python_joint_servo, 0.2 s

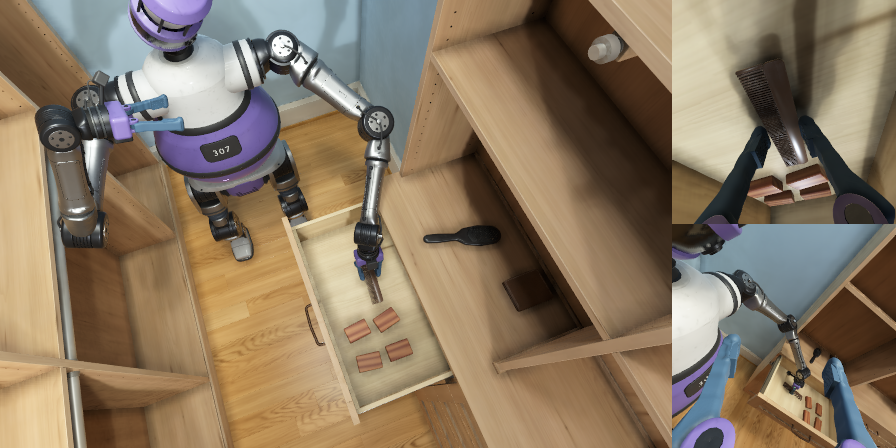R joints 75 19 -16 123 -69 85 -10, 281 -45 1400, -13 93 -36, 92 24 30, 100. L joints 63 38 -90 65 69 -50 28, 617 315 790, 30 -4 -95, 10 99 -1, 37. Torso joints 309. Camera 945 117 2107, -37 11 -92, 35 94 -3
right.servo_j([1.312, 0.337, -0.282, 2.146, -1.212, 1.491, -0.167])
right.gripper.move(0.100)
left.servo_j([1.104, 0.670, -1.578, 1.139, 1.197, -0.872, 0.495])
left.gripper.move(0.037)
torso.move(0.309)

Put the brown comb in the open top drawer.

left.servo_j([1.097, 0.665, -1.577, 1.128, 1.196, -0.865, 0.495])
left.gripper.move(0.056)
